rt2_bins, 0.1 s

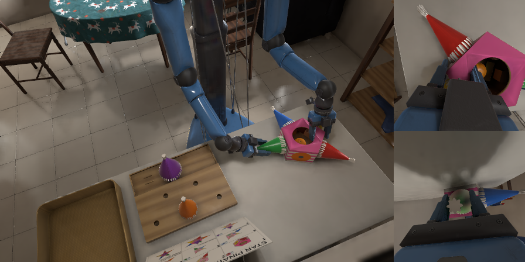R 447 34 45, 19 84 -51, -97 22 0, 47. L 505 255 91, 39 -9 -92, -23 -97 -1, 54. Base. Camera 900 -360 1094, -53 11 -84, 35 93 -10

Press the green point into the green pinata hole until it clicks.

0 128 130 128 128 128 128 135 128 128 128 128 128 128 136 128 128 128
